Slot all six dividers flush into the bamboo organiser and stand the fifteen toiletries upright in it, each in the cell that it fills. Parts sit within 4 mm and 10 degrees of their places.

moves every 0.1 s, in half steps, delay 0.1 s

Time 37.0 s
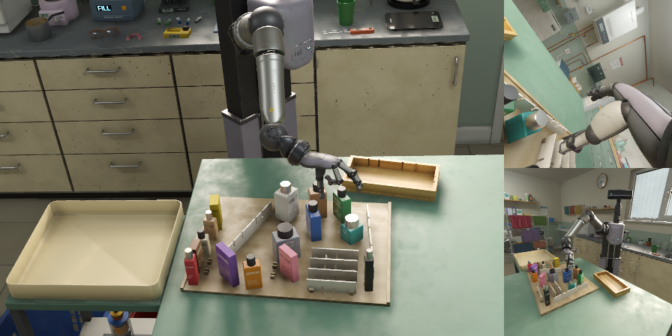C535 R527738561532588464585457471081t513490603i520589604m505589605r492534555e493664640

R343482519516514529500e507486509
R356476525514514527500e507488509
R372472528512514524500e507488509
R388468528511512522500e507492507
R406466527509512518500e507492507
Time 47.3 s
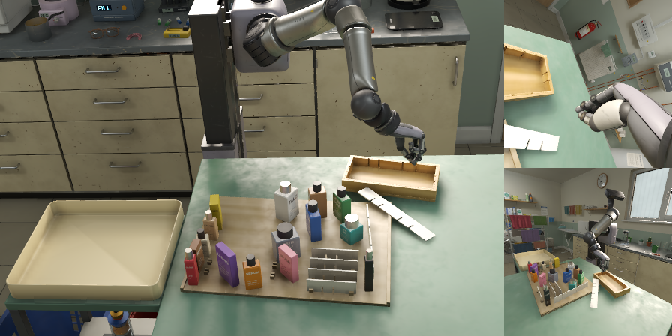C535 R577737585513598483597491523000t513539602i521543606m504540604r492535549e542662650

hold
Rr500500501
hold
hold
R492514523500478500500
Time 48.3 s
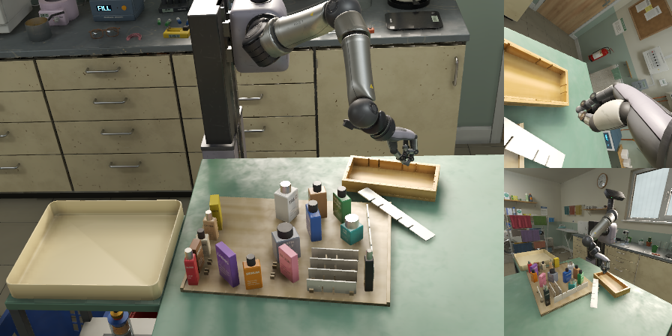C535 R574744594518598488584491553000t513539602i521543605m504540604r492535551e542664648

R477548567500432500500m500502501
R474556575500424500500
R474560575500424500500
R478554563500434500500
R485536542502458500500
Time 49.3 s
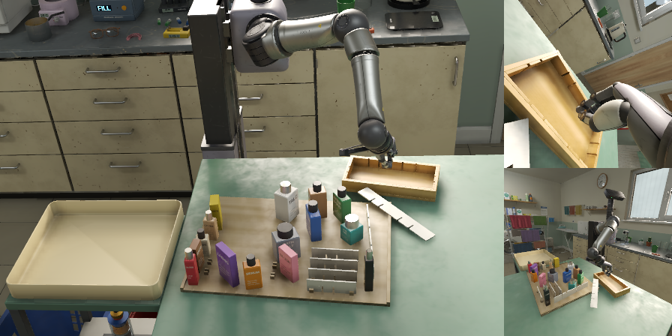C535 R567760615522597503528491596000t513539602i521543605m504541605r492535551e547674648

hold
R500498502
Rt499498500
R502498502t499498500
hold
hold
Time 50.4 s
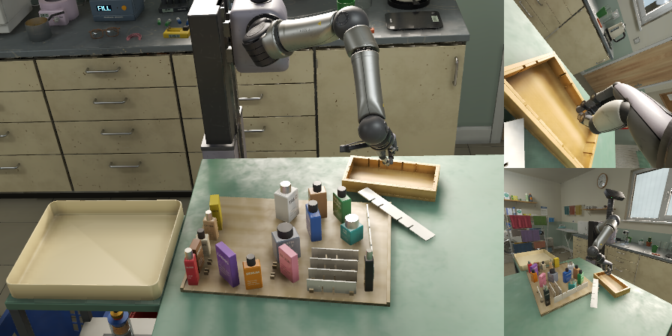C535 R567756614522597503528491596000t512533603i521546606m504546606r492534551e547672649

R500414502t500480500i500518499m501519499
R500430502i498511498m501511499r500500502
R500458502t501496500
hold
Rt501500501m501500499
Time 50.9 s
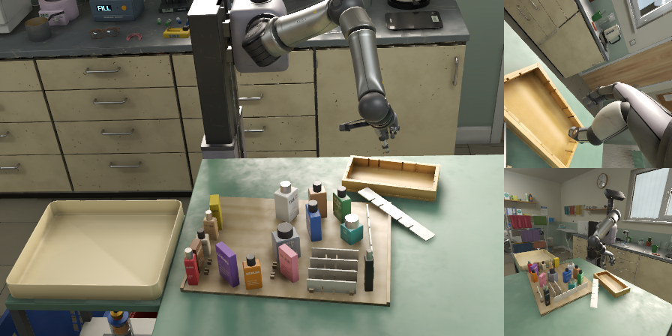C535 R567741614522597503528491596046t512510604i520568606m505569606r492534555e545664653

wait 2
Ri500501500m500499500
Rt500495501i499506501m499492498
Rt500488500i496514500m499476483
Rt500483499i495517499m499471467
Rt500485498i494513498m500480464
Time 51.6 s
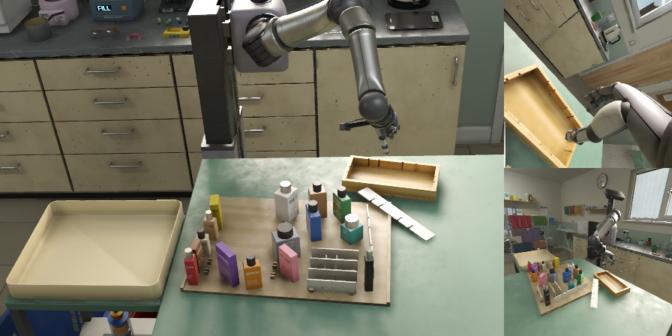C535 R567741614522597503528491596050t512502605i517579606m505550594r492534555e544663653

Ri498507498m500492477
Ri498502499m501498492
Rm501500496
hold
Rm500500498
hold
R498500500500512500500t501509500i500493499
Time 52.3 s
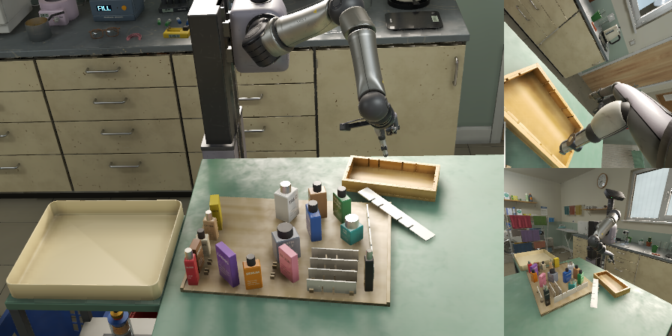C535 R567741614522597503528491596060t512490603i513587604m505537563r492534555e544663653

R499506492500536502500t501513496i500488493
R498512486502562502500t500515489i500487489
R499516482502580502500t500512488i500491489
R499518480502588502500t500508499i501494500m500500499r500500499
R500518478502592502500t500500498i500499497m500500499r500500501
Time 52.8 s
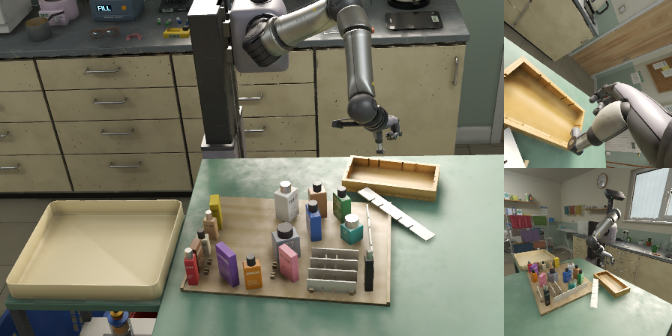C535 R567744611521598496560491579032t513508594i513570594m505537563r492534555e544662654

R500518476502592502500t500503498i500497498r500500499
R500518476502592500500t500513495i501487495m500500498r500500498e498482522
R502518476502592500500t500498498i500500498m500500501r500500501
R502518476502592500500t500496498m500500501r500500501
R502518476502592500500
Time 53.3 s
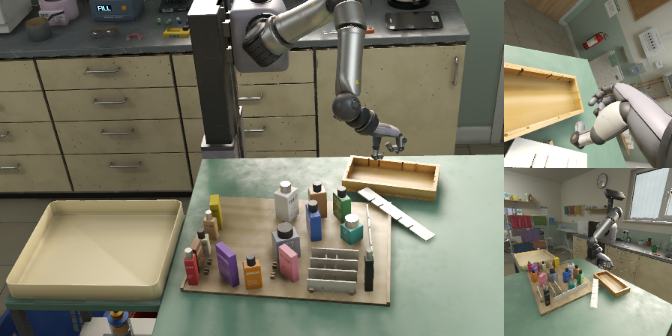C535 R568748606513598486597491523024t513514592i513564592m505537562r492534555e544659658

R502520476502592500500
R502520476502592500500
R502520476500592500500
R500518476500592500500
R500518476500592498500
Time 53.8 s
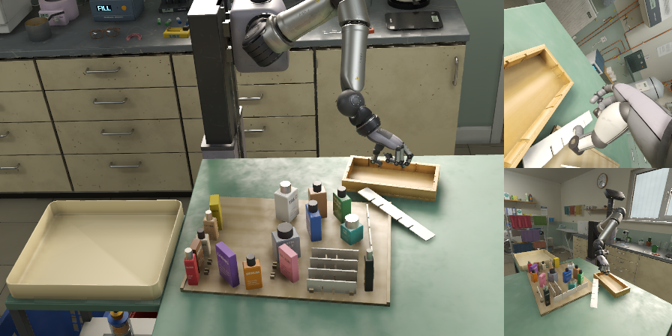C535 R568752600501598483590491457030t513510591i513568591m505537562r492534555e547659666

R500518474500592498500
R502518474500592498500
R502518474500592498500
R502518474500592498500
R500520476500592498500
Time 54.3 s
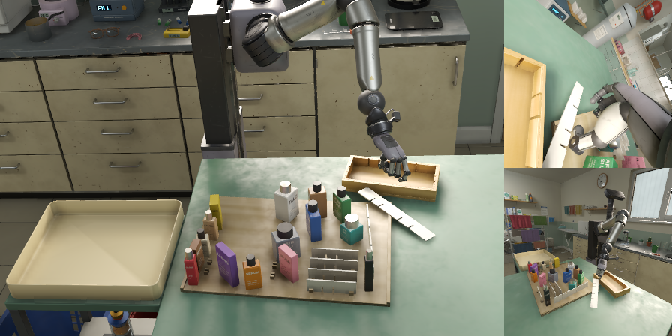C535 R568757594492599486542491410030t513510591i513568591m505537562r492534555e550663672

R500520474500592498500
R500520474500592498500e515548468
R500518474498592498500e513552458
R498520473498592498500
R496520473498592500500
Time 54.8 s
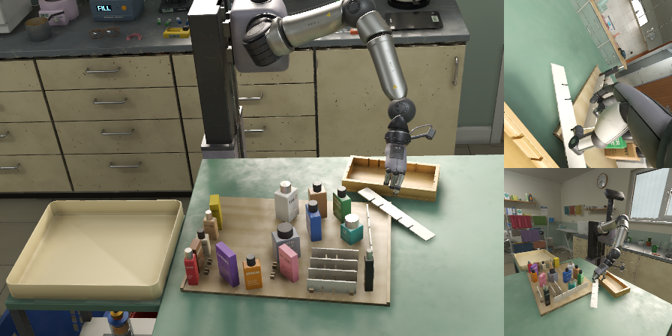C535 R568761588487599494475491404030t513510591i513568591m505537562r492534555e554671667

R496522475498588500500
R498524477498582500500
R499520484498564500500
R497510491500538500500
hold
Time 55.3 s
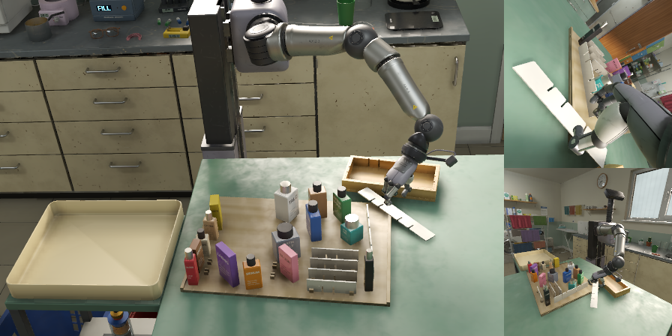C535 R568767583486599501425490434030t513510591i513568591m505537562r492534555e554688654

R498498502
hold
hold
R498520502
R497540504498500498500
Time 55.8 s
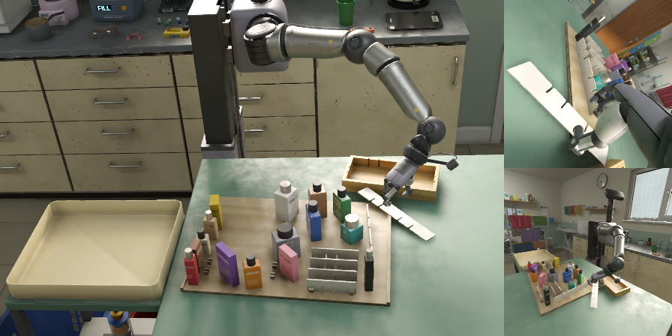C535 R568767583486599502423490437030t513510591i513568591m505537562r492534555e553690652

R497554504
R498554502
R498538502
hold
R499504504500500500500
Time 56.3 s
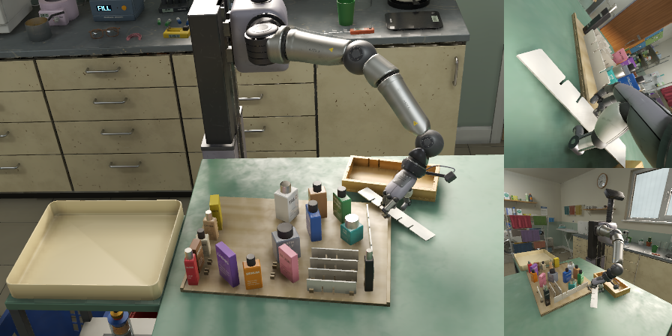C535 R568777583487599501423490437030t513510591i513568590m505537562r492534555e553697651

hold
hold
hold
Ri500500502
R500504502
Ri499500502
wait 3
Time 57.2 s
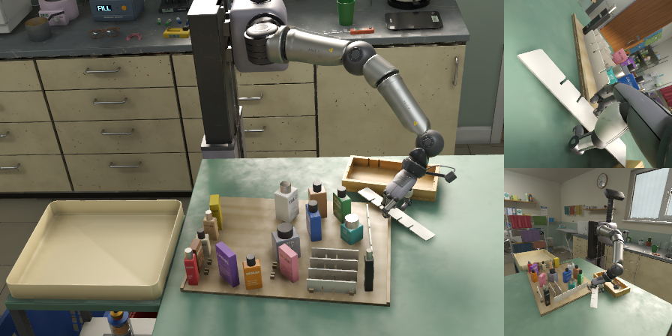C535 R568777583486599501423490437030t513510591i513568591m505537562r492534555e553698651

hold
R498506502
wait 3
Ri500501502
hold
hold
Rt500505500i500495501
hold
Rt500505500
Rt501504500i501495501
hold
R503506505502500498500
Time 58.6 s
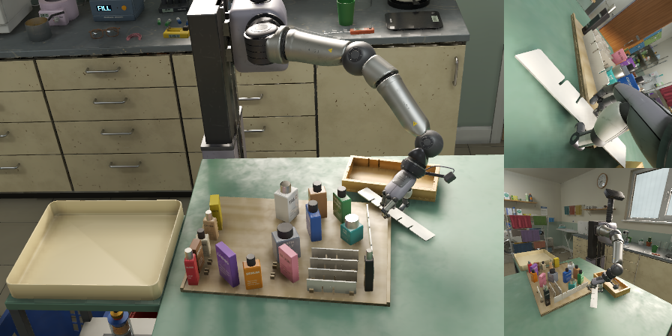C535 R567777582486599500423489437024t513515591i513566591m505537562r492534555e553698651

Ri501495501
R503508505t500501500
Rt500502500
Ri500495501
Rt500503500
hold
Rt500498499i500499500
Rt500500499i500497500m500500499r500500499
Rt500502499i501495499m500500497r500500497
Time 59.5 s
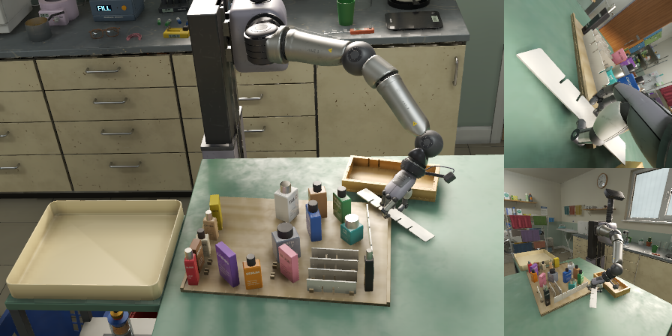C535 R567777582486599501423490438019t514519591i513565591m505537562r492534555e553698650

R503506505
Rm500500497r500500498
Ri500496501m500500497r500500498
Rr500500498
Rm500500497r500500498
R501502504r500500498
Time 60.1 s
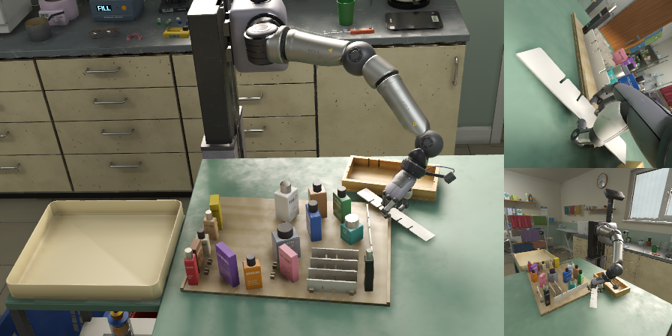C535 R568777582486599501423490438018t514519590i514564590m505537557r492534551e553698651

R501494504m500500498r500501498
R501486504m500501499
R501480504r500501499
R500474502t500503499i500496499r500501499
R498472502
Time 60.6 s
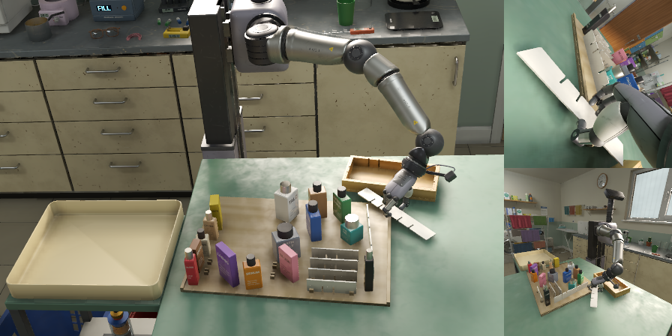C535 R568775583487599502423491437019t514519590i514563591m505538554r492535549e553696651

R498476502
hold
hold
hold
hold
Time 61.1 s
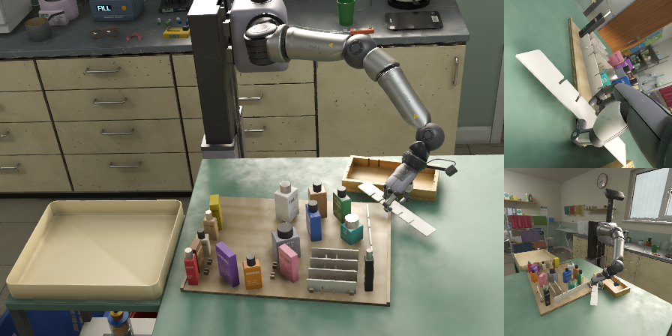C535 R568772583487599502423491437019t514519590i514563591m505538554r492536548e553693652

R504478513500484500500
R510460524500466500500
R522452542498442498500
R526460555498424498500
R531472560499412496500
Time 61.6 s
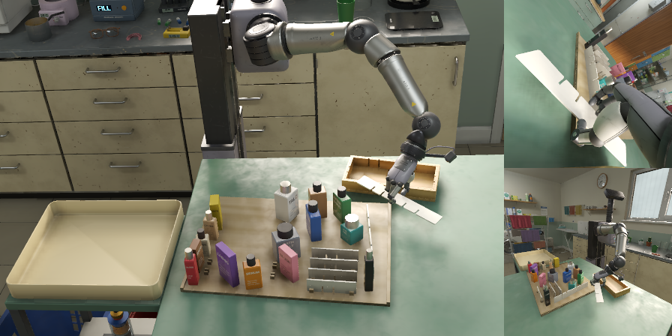C535 R570766587487599499438491422019t514519590i514563591m505538554r492536548e555686658

R531482562499408496500
R531488562499408496500
R532492562499408496500
R532494562501408496500
R532498562501408496500
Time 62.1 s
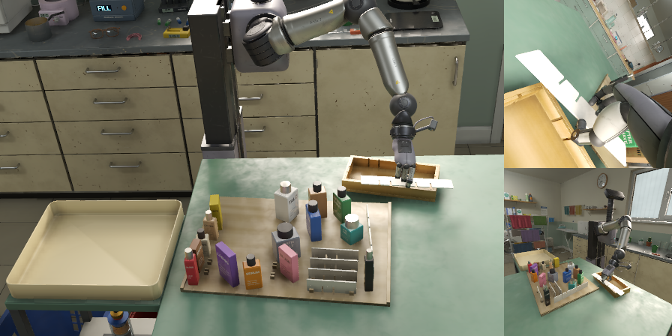C535 R578763599494599491501491400019t514519590i514563591m505538554r492536548e555672676

R532498562503408496500
R532498562503408496500e495488521
R532498562503408496500e496492512
R532498562503408496500e498496502
R533498560503408496500e498496486
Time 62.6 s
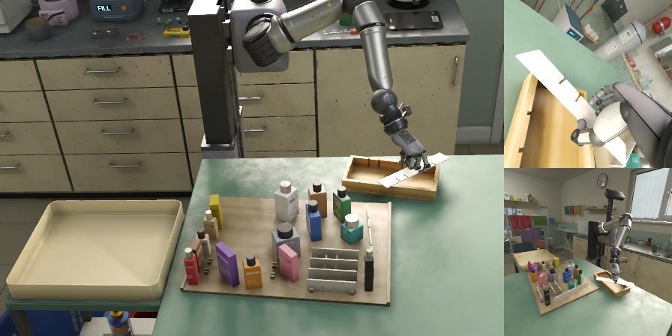C535 R585763612502600491564491423019t514519590i514563591m505538554r492536548e554668682

R533498560502406498500e498496475
R533498560504406499500e499498469
R535498560504406499500
R535498560504408499500
R535498558504408499500
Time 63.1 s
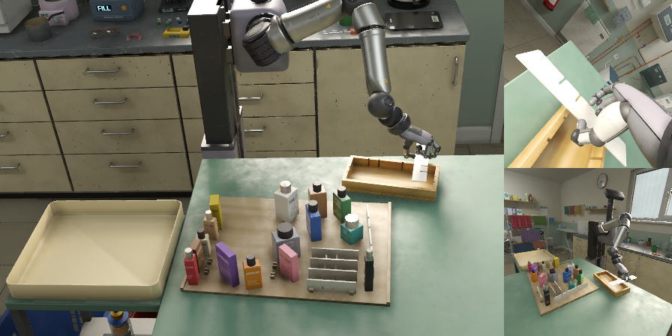C535 R593763624508600496598492482019t514519590i514563591m505538554r492536548e554668678

R533498558504408501500
R533500558504408501500
R533504560504408503500
R535510560504408503500
R535520560502408502500
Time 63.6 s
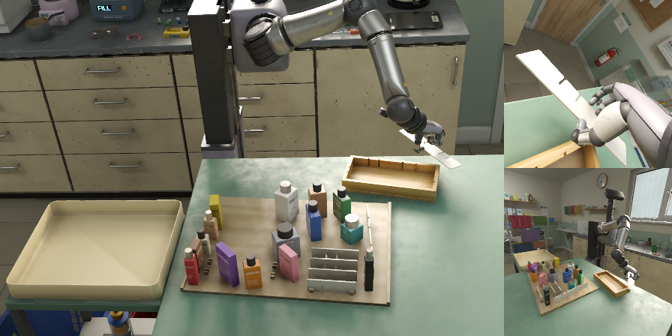C535 R600764637507600504587492548019t514519590i514563591m505538554r492536548e555672672

R533530556502412500500
R525544547502428500500
R517550535502446500500
R509538522500470500500
hold
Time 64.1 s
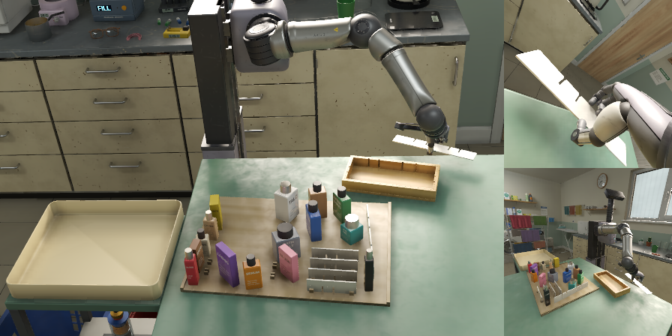C535 R606772647502600508549492587019t514519590i514563591m505538554r492536548e558686668

hold
R499500504
R500500502500500500500
hold
R498498502
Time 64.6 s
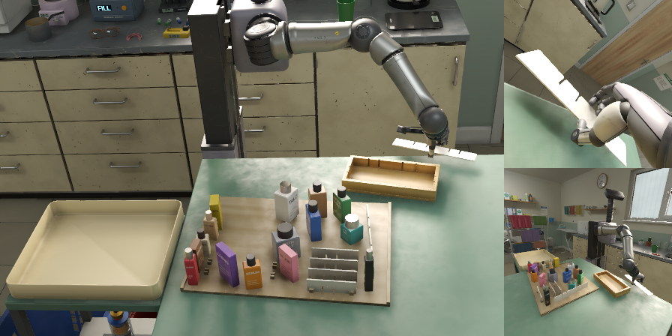C535 R606774648502600508547492588019t514519590i514563591m505538554r492536548e558689668

R498502502
R498510502
R500520502
R500524502
R500524502
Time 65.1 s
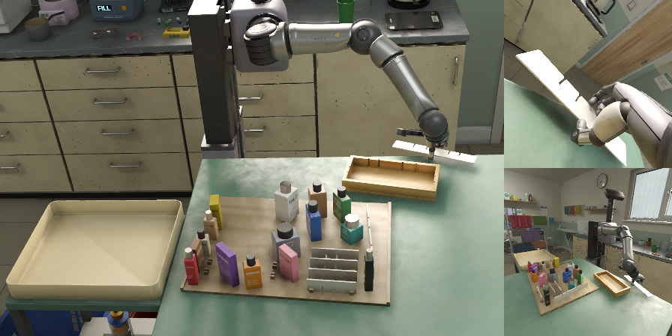C535 R606776648502600508547492588019t514519590i514563591m505538554r492536548e558691667

R498522502
R498516502
hold
Rt501502501i501495498
hold
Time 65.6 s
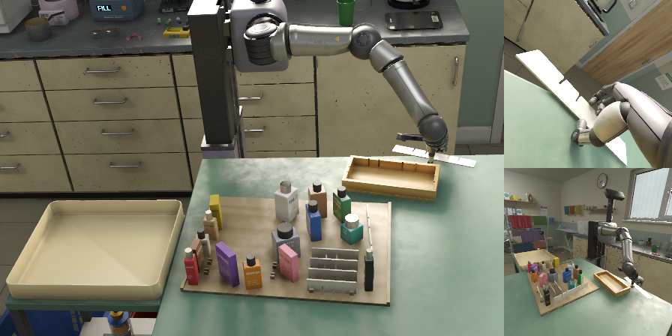C535 R606779648502600508547492588018t513519589i514563591m505538554r492536548e558694666

hold
Rt500501500i500498499
Rt500500499i500500501
Rt500499500i500502500
Rt500497500i500503500
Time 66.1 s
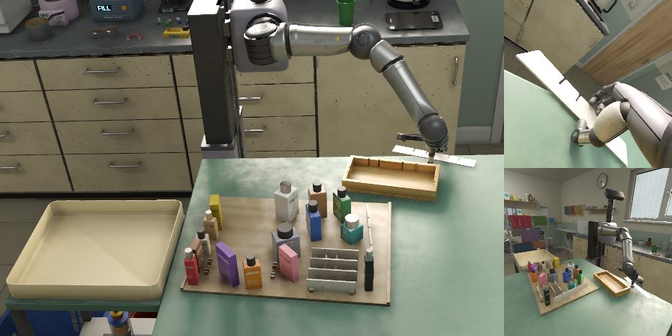C535 R606780648502600508547492588019t514519589i514563592m505538554r492536548e558694666

Rt499495501i499504500
Rt498492502i499505500m500499502r500499502
Rt499490502i500503500m500499504r500499504
Rt500490502i500501500m500500505r500499505
Rt500491501m500500505r500499505
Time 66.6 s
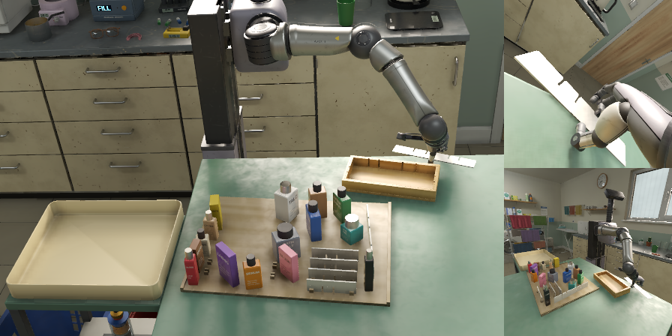C535 R607779648502600508546492588026t512514590i513569591m505537557r492535551e558694666

Rt501492501
Rt501492500m500500502
Rm500500501r500500501
R496500497t501493500
R496482497
R496452497t501494499
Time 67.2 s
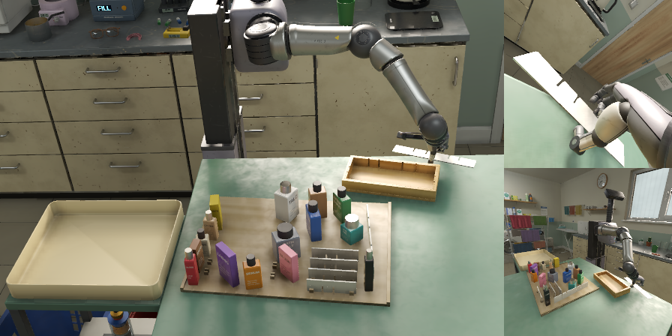C535 R607779648502600508546492588031t512509591i513568591m505537562r492534555e558693667

R498416500t501500499
R497388504t500505499
R497374504
R498368502t500503499
R498366500
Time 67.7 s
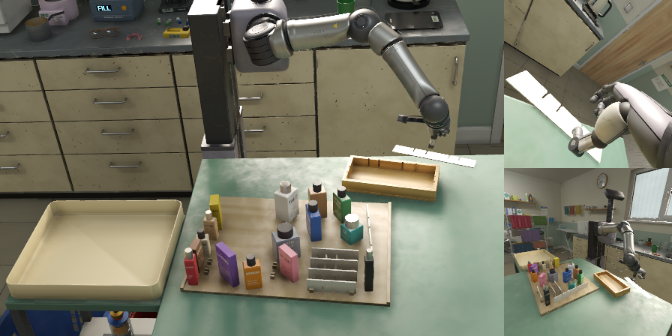C535 R606762648502600508547492588032t513508591i513568591m505537562r492534555e557681670

R498370502t500501500
R498376502
R497394504
R498416502
R498446502
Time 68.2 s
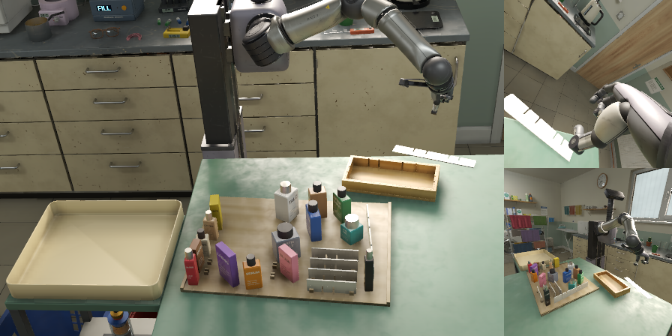C535 R606736647502600508547492588030t513510591i513568591m505537562r492534555e553667674

R500470502
hold
hold
hold
hold
